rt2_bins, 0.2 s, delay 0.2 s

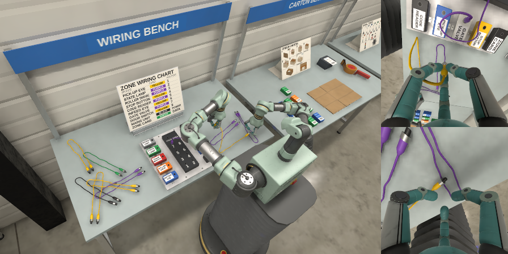R 369 -274 63, 0 0 -100, -93 -37 0, 30, tips 0 -23 133, 19 12 133, -20 12 133. L 477 -3 186, 1 1 -100, 72 69 1, 9, tips 0 12 147, 10 -6 147, -11 -7 146. Base. Camera -163 764 1332, 48 -42 -77, -58 -81 9

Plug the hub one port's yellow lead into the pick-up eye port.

0 131 148 128 128 128 128 202 128 128 128 128 128 128 128 128 128 122 153 128 127 129 128 255 128 128 128 128 128 128 128 128 128 128 128 128
